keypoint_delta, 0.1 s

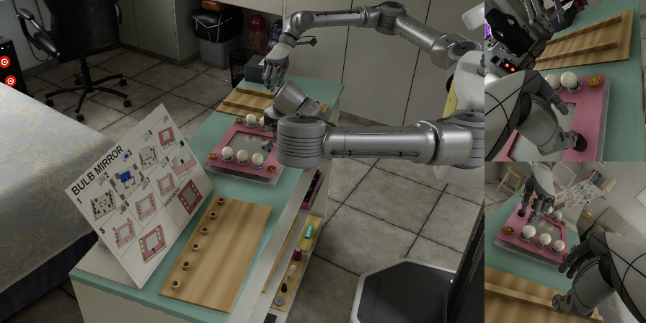R 114 792 1568, -12 98 -13, -61 -17 -77, 36, tips 14 25 134, 26 77 136, 6 76 135, -11 44 71. L 111 848 1302, 0 100 -1, 33 -1 -94, 17, tips 15 -28 133, 16 -75 136, 7 -47 80, -11 -43 71. Base. Camera 1740, 0 59 81, 100 1 0

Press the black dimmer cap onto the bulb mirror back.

R498501501504501503499499496t500499500m500501501r500500500 L499514499501500497498499506t499501500i500500500m500500500r500500500 B500500500
